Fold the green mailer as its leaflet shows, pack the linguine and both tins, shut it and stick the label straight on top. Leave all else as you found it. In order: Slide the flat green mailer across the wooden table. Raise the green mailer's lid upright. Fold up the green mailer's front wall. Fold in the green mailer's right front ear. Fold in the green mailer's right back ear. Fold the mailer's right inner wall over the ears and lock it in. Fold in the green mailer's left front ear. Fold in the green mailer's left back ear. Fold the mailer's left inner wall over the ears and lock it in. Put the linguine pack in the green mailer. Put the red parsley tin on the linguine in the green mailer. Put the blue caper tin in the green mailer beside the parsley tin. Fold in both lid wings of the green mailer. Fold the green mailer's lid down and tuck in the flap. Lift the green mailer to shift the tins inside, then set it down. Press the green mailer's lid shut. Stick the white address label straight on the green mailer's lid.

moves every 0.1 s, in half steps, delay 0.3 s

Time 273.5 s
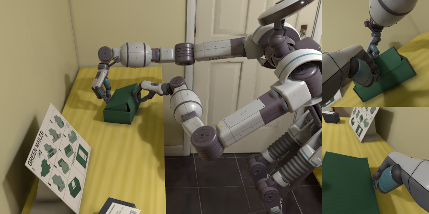C532 R425757688533593485434511425000t518555651i528566656m509555582e533709731 L468751681443581512579559484000t522451652i531435654m506441652e547734557

Rt510522490 L494490501
Rm500501498
Rt511523490
Rt511523491m500500499
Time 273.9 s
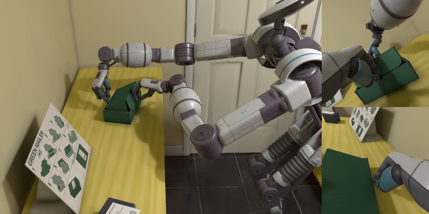C532 R426757688533593485435511425000t513558649i525564655m509555581e533709731 L467748681443581512579559484000t522451652i531435654m506439653e546731557

Rt509517493i505477490m500501497
Rt508510496i504484494 L497500500
Rt507503499i503491498m500501497 L493500503i500501500
Rt506495501i502499500m500501497 L489500502
Rm500499501 L488502504
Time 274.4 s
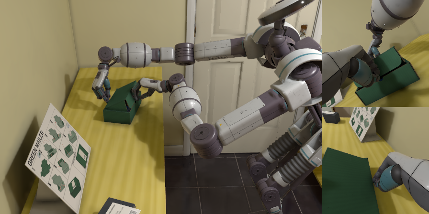C532 R426757688534593484435511425000t513558650i525564655m509557578e533709731 L467748681443581512579559484000t522451652i531435654m506439653e546731558

Rm500498505 L488500504t501497500
Rm500497507 L488500504
Rt503500500m500499506 L488504504
Rt504510497i502487495m500499505 L492512501
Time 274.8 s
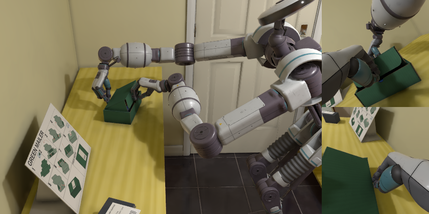C532 R426757688533593485434511425000t516554650i527566656m509557576e533709731 L465748682442581512579559484000t522451652i531435654m506440653e546731558

Rt506521493i504476490m500500502 L497516500i499502499
Rt506527489i504469485m500500499 L500518500
Rm500500497 L503518500
Rt509524490i507471486m500500496 L503518500e501502496
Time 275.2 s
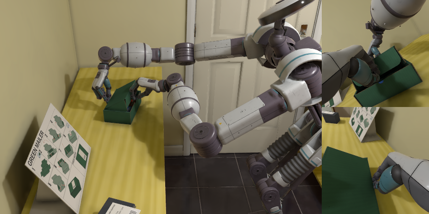C532 R425757688533593484434511425000t517555650i528565656m509555584e533709731 L464749682442581512579559484000t522450652i531435655m506440652e546732559

Rm500501497 L503514500
Rm500501497
Rt510524490i506471486
Rt510523489
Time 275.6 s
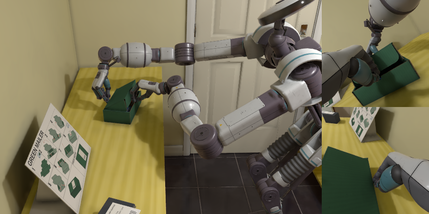C532 R426757688534593484435511425000t514557650i525564655m509555581e533709731 L465752682442581512579559484000t522450652i530434654m506439653e546733558

Rt509517492i506477490m500501497
Rt508510496i505484494 L500502500
Rt507503499i504492498m500501497 L503506500
R497500500502500501500t505496501i502500500m500501497
R489498502504502505500t502496501i497499500m500499502 L500506500t501497500m500498501
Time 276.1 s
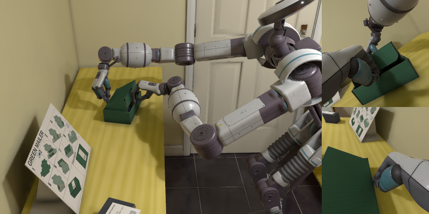C532 R426757688534593484435511425000t514557650i525564655m509556577e533709731 L465752682443581512579559484000t522450652i530434654m506439653e546733558

R479498505504504508500t502498500i498500500m500498506
R477502506506506509500t503499500i500502501m500498508 Lt501497499
R478490507508508513500t502499500i500501500m500499506
R484466506509510519500m500500504
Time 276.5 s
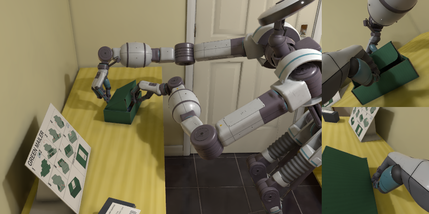C532 R424757689531594486434511426000t517552651i528564655m509556576e532709730 L465753682442581512579559484000t522450653i530434654m506437654e547733558

R495444511508512523500 Li500502499
R510436510504512522500m500500502 Lm500501500
R525444513500510517500e542508579
R543460516499508509500i500503501 Li500502500
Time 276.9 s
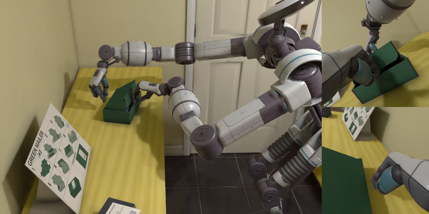C532 R419753690520597490428508431000t517551651i528563655m509555584e536710738 L465753682442581512579559483000t522449652i530434654m506437654e547733558

R557472516498506503500t502500500
R563480515
R562480509498502499500
R562480499t502504499i501496499 Li500502499
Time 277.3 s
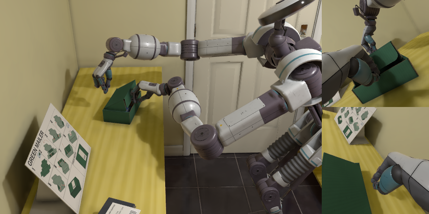C532 R428741693508599490422500437000t517551651i528564655m509555585e545712754 L465753682442581512579559483000t522449652i530434655m506437654e547733558

R560486491t503515494i503485494
R553496491t504525489i504474488m500500498
R537504492t503519491i500479490m500500496
R517504497t503509496i500492496e509498511
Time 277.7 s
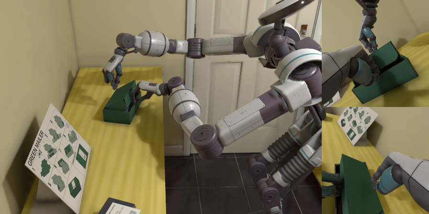C532 R441737693507599490422500438000t518553650i530563655m509555585e553714765 L465753682442581512579559483000t522449652i530434655m506437654e547733558

Rt506501500i504499501m500500496
Rt506494502i503507503m500500497
Rt503493502i499508503m500501497
Rm500500501
